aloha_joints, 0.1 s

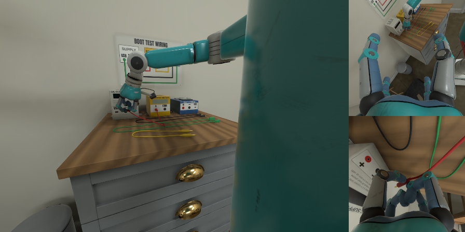R joints 79 79 -78 99 79 -60 -47, 569 -391 61, 46 -1 -89, 1 100 -1, 5, tips 0 -11 112, 7 0 74, 0 7 110, -5 0 74. L joints 87 58 -15 106 -68 86 -65, 384 127 428, 26 -79 -55, -87 -45 23, 126, tips 0 73 123, 73 0 123, 0 -73 123, -73 0 123. Torso joints 407. Base. Head -58 13. Camera 127 -79 157, 52 -83 -23, -85 -53 0
[1.513, 1.013, -0.261, 1.849, -1.195, 1.493, -1.131, 1.00, 0.000, 0.073, 0.123, 0.073, 0.000, 0.123, 0.000, -0.073, 0.123, -0.073, 0.000, 0.123, 1.385, 1.372, -1.365, 1.722, 1.376, -1.048, -0.817, 0.04, 0.000, -0.011, 0.112, 0.007, 0.000, 0.074, 0.000, 0.007, 0.110, -0.005, 0.000, 0.074, 0.407, 0.000, 0.000, 0.000, -1.011, 0.230]

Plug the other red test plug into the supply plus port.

[1.517, 1.013, -0.261, 1.845, -1.194, 1.495, -1.131, 1.00, 0.000, 0.073, 0.123, 0.073, 0.000, 0.123, 0.000, -0.073, 0.123, -0.073, 0.000, 0.123, 1.427, 1.363, -1.422, 1.734, 1.287, -1.127, -0.500, 0.00, 0.000, 0.006, 0.096, 0.075, 0.000, 0.121, 0.000, -0.014, 0.089, -0.076, 0.000, 0.122, 0.406, 0.000, 0.000, 0.000, -1.010, 0.230]
